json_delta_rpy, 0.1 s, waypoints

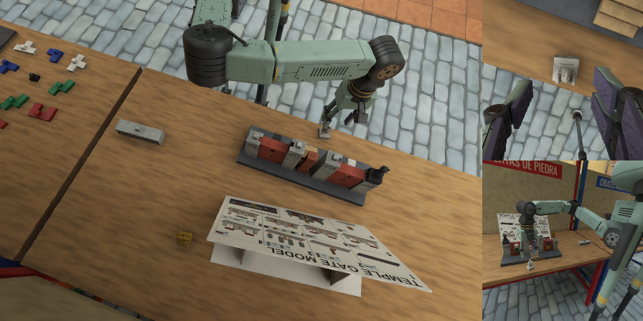R 415 441 112, 0 2 -100, 33 -94 -1, 57. Base. Camera 891 274 761, -36 -8 -93, -34 94 5

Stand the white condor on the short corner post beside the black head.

{"arm": {"position": {"x": -5.8, "y": -5.5, "z": -15.2}, "rotation": {"roll": -1.0, "pitch": 0.2, "yaw": -4.7}, "grip": 0.50}, "base": {"forward": -0.6, "left": 0.4, "turn_left": 0.0}}
